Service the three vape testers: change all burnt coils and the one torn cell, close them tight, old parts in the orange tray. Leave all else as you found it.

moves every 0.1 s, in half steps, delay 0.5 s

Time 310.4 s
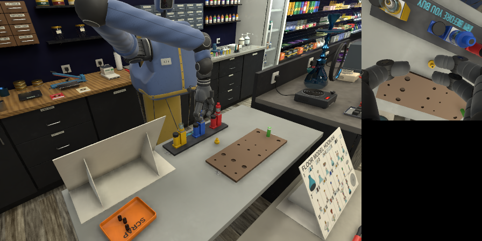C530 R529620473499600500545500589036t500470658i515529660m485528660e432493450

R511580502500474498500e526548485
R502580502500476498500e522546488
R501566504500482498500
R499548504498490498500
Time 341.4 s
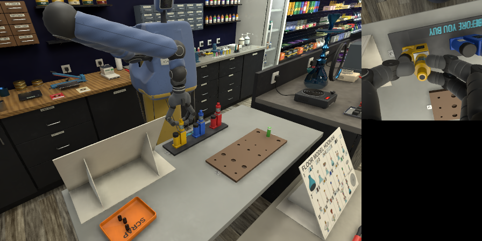C530 R496627473500600500599500517017t500478658i515514659m485520661e398502449

R502496498500478502500t500497500i500503500m500503500
R502498498500448500500t500496500i500505500m500504500
R502498500500424500500m500504500e494498501
R502496502500406500500t500498500i500504500
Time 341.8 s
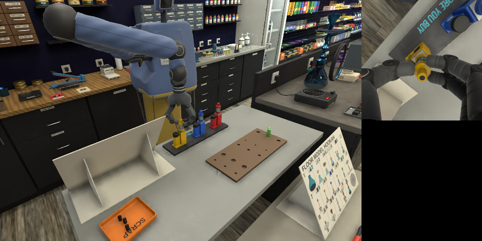C530 R496627473500600500598500479017t500478659i515514659m485520661e398503448

R503496504500402500500e501490504
R501498504500404500500t500500499i500504500m500500499
R501498504500402500500t500501500i500504501e496494503
R500498502500404500500
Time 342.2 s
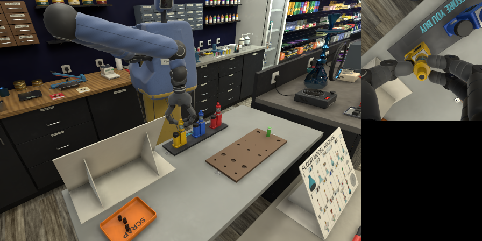C530 R496627473500600500598500522025t500474659i515519659m485524661e399503448

R500496502500410500500e496494503
R501496504500420500500
R503498504500440500500t500506500i500495500m500495500
R501498504500466500500
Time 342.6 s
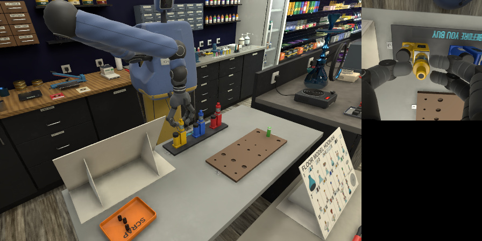C530 R496627473500600500558500581027t500474658i515523659m485525660e399500449

R500498502500484500500t500501500m500495500
Rt500499499i500495500m500495499
Ri500495500m500495499
Rm500495500
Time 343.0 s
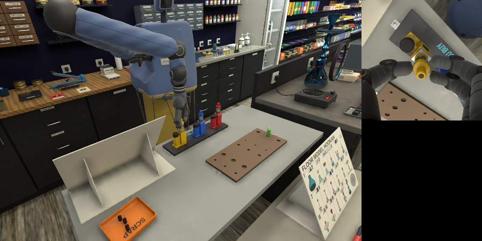C530 R496627473500600500510500600024t500476659i515522660m485523660e400499449

Rt500501500i500500501m500500501
R502498502500510500500t500505499i500499499m500499499
R502498502500532500500t500508497i500496498m500497498e496500501
R501498504500558500500t500510495i500494496m500494496
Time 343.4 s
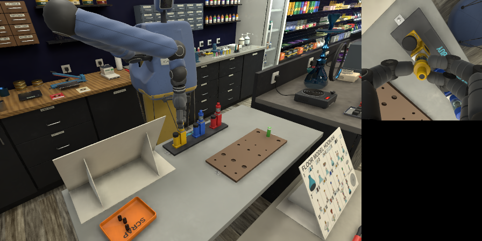C530 R496627473500600500505500600019t500475659i515516660m485517660e399499449

R501496504498580500500t500508496i500494497
R503496504498592500500t500509496i500493497m500492496e495512497
R505496503500598500500m500490496
R504496501500600500500i500496498e496510499
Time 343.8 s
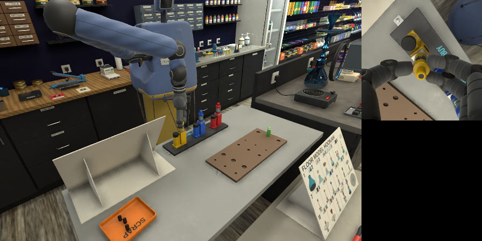C530 R496627473500600500516500599018t500476659i515516660m485517660e399499449

R504496501498598500500
R504496499498600502500
R504498497500592502500t500509496i500498499m500487494e495512497
R504498497500578500500
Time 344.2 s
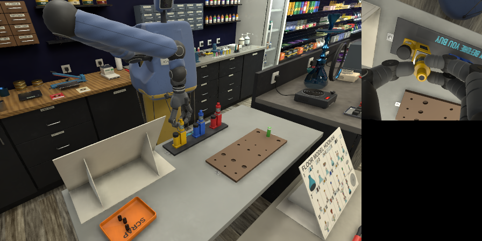C530 R496627473500600500572500569016t500477658i515512659m485519660e399501449

R502496498498558500500i500501500
R501496496500536500500
R501496496500518500500
Ri500503501m500485492
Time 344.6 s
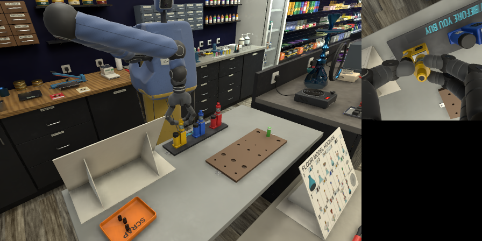C530 R496627474500600500600500499014t500478658i515509658m485520661e399503448

hold
R501496496502502502500
hold
hold
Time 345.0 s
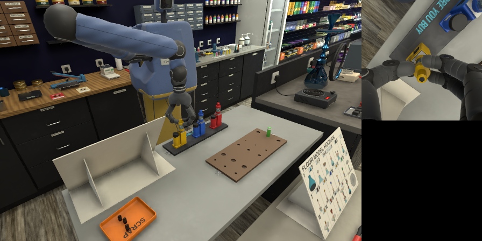C530 R496627474500600499597499477014t500478658i515509657m485520662e398504448

R499496496t500504498i500500501m500492496
Rt500501500i500498499m500500501
Rt500499500i500499499m500502500
Rt500497500i500501499m500503500
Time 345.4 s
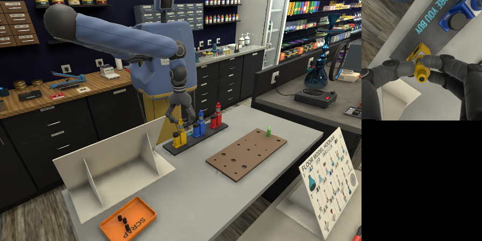C530 R496627474500600500597500476014t500478658i515510658m485520662e399504448

Rt500496499i500503499m500504499
Rt500493499i500513500m500507499
Rt500492500i500519501m500507499
Rt500496500i500520501m500505499
Ri500509501
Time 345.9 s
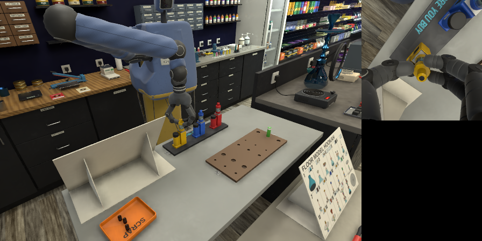C530 R496627474500600500597500476019t500476659i515512658m485522662e398504448

Rt500501500i500501501
hold
hold
hold
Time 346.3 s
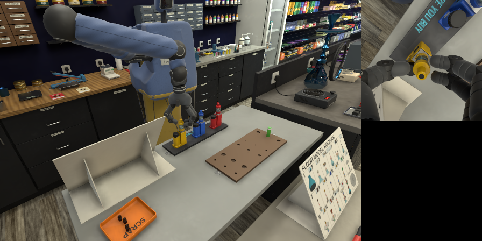C530 R496627473500600500597500476037t500469658i515528659m485528661e398504448

Ri500499500
hold
hold
R501484504e495488505
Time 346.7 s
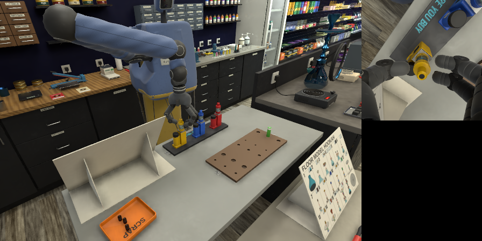C530 R496627473500600500597500476037t500469658i515529660m485529660e398504448

R501466504498498500500
R503446504498490500500
R501436504500480500500
R500432500500452500500e477464520
R500434500502422500500e480460524
R493448495502412502500e475470521
R483462487500412502500e468484516
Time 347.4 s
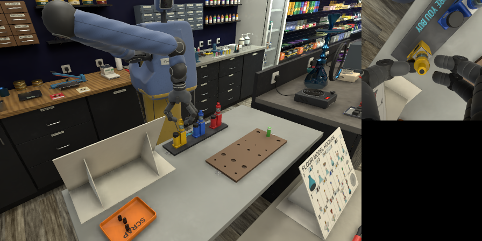C530 R496621473500600499598500479037t500469658i515529660m485529660e397499450

R477480482500412500500e464496512
R474496480500414500500e465504508
R475510482500412500500e470514503
R483522487500410500500e486516498
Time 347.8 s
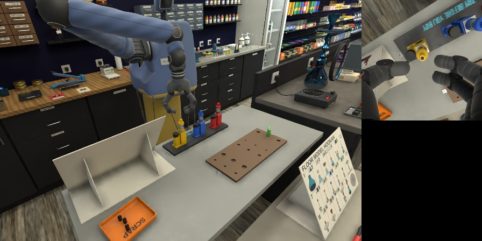C530 R495607472500600500593500536037t500469658i515529660m485529660e393491455

R491532493498408500500e495516495
R498538498498404500500e503518491
R498542502500404500500e504520489
R499544504500402500500e506522489
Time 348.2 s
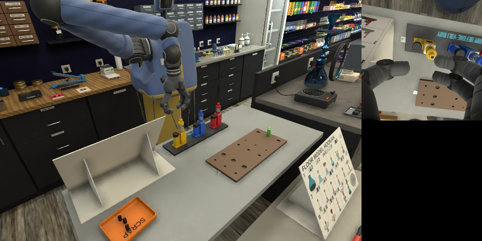C530 R490606468500600500559500581037t500469658i515529660m485529660e386491457

R501544504500404500500e506524487
R501548504500404500500e508526486
R500550502500410498500e508528486
R501550504500428498500e508528486
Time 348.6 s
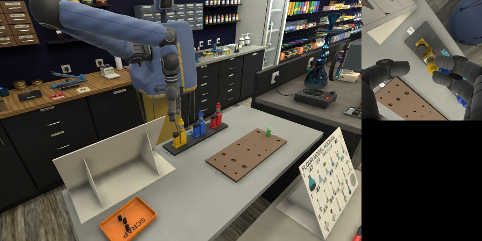C530 R488616466500600500483500599037t500469658i515529660m485529660e387494455

R501542504498452498500
R500522502498476500500
hold
R503496504
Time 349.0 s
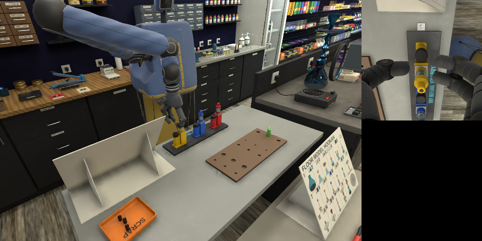C530 R488627466500600500425500566037t500469658i515529660m485529660e390498452

hold
hold
R502518502t500502500i500498500m500498500
R502536502502500498500t500501500i500499500
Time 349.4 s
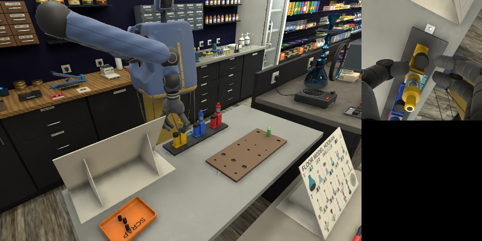C530 R488632466499600500415500553037t500469658i515529660m485529660e392501451

R502534502t500505498i500496498m500495498
R500520502t500501500i500499500m500499500
R501508504t500505498i500496498m500496498
Rt500501501i500498501m500498501
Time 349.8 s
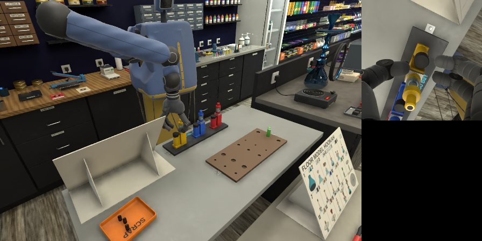C530 R488633466500600500415500553036t500470658i515528660m485529660e392502450

Rt500502500i500498500m500497500
Rt500505498i500495499m500495498
R500498502t500503501i500496501m500495501
Rt500498501i500496501m500496501
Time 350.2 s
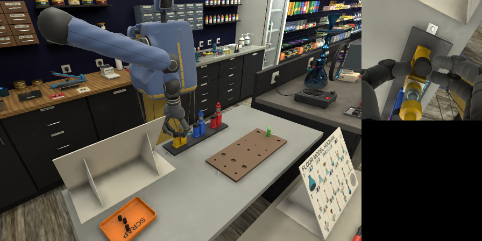C530 R489639466501600501415500553030t500473658i515526659m485526659e393506448

Ri500497501m500502501
Ri500495500m500502500
Rt500502500i500499500m500499500
Rt500507497i500496498m500494498
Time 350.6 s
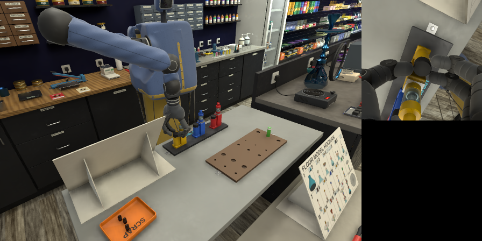C530 R489639466501600500415500553022t500476658i515521659m485521659e392506448

Rt500512495i500493496m500490496
Rt500508497i500495497m500493497
Rt500507497i500494497
Rt500507497m500492497
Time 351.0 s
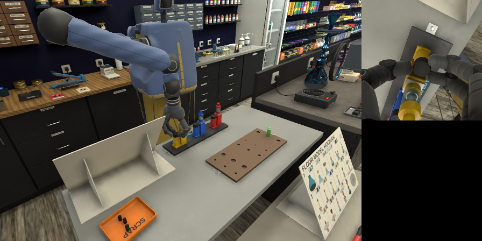C530 R488639466501600500415500553023t500474658i515519660m485521660e392506448

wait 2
R503492504
R503488504
R501486504t500508496i500493496m500491496
R500486502t500509496i500491496m500490495
R500484502t500507497i500494497m500492496
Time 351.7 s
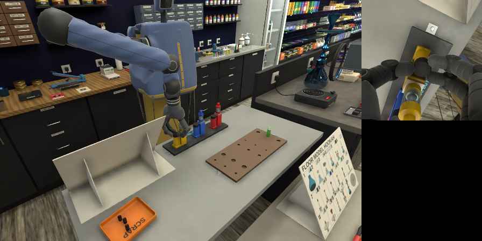C530 R488639466501600501415500553020t500477658i515519660m485520660e392506448

R500482502
R500476502e495484509
R502468502e492482510
R503460504e488482510
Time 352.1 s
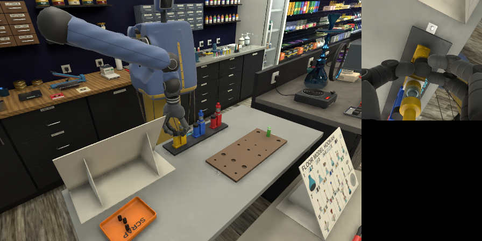C530 R489637466501600501415500553019t500477657i515518660m485520660e392505449

R501460504
R500474502
hold
hold
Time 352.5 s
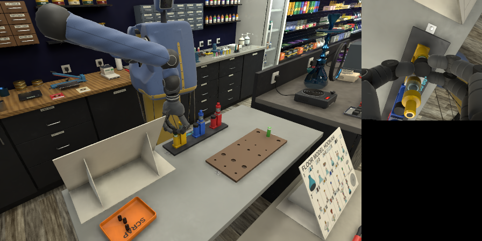C530 R489631466501600500415500553019t500477657i515518660m485520660e391501451

hold
R501516504498502502500t500506498
R501536504t500505498i500495497m500493496
R501544504
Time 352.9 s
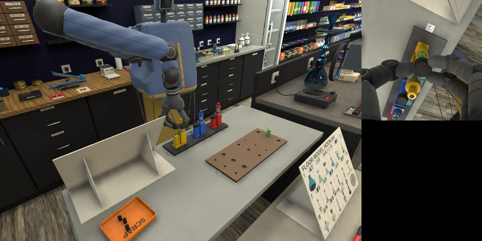C530 R489627466501600500415500553019t500477657i515518660m485520660e389499452

R501540504t500504499i500496498m500494497
R501528504e505518493
R501518504
R500510502
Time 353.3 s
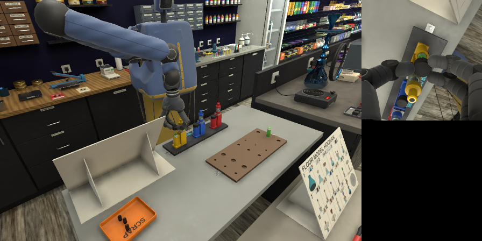C530 R489631466500600500416500554019t500477658i515518660m485520660e392501451

R500510502
R500510502
R500512502m500494497
R500514502t500505498i500495498m500493497
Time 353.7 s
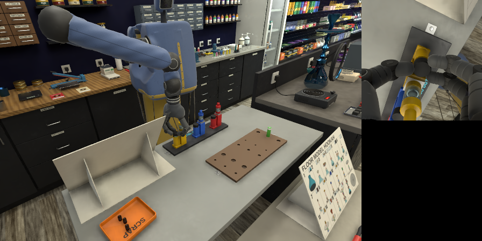C530 R489639466500600500416500554020t500476658i515518660m485519660e394505449

R501514504t500506498
Rt500507498m500493498
hold
hold
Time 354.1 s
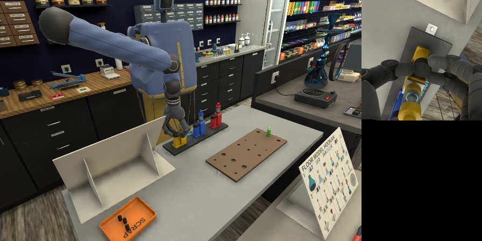C530 R488640466500600500416500554020t500477657i515518659m485520659e394506448

R501506504
R501500504
R501496504
R501494504
R501494504
R501494504t500503499i500496498m500494498
hold
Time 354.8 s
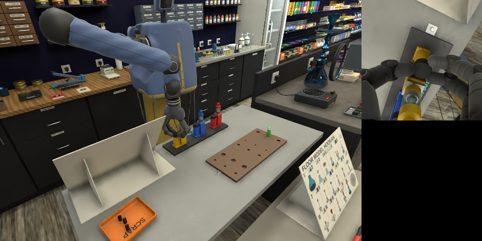C530 R488640466500600500416500554020t500477656i515519659m485520659e394506448

Rt500504498m500494497
R501496504t500506497i500495497m500493496
R501498504t500507497i500494497
R501500504t500505498i500496498m500495497
